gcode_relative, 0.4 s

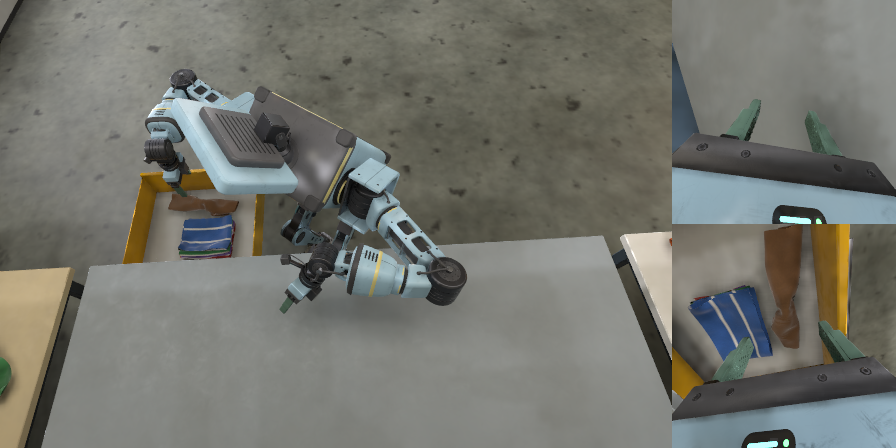R 304 -429 825, -1 1 -100, -80 -60 0, 92. L 447 233 940, 54 -24 -81, -83 0 -56, 63. Base. Camera 570 544 2000, -34 -30 -89, -58 81 -5

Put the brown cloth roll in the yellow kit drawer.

T1 G91 G1 X26.7 Y17.1 Z63.2 A0.3 B-0.2 C0.0 S103.9
T2 G91 G1 X0.0 Y0.0 Z0.0 A0.0 B0.0 C0.0 S95.7
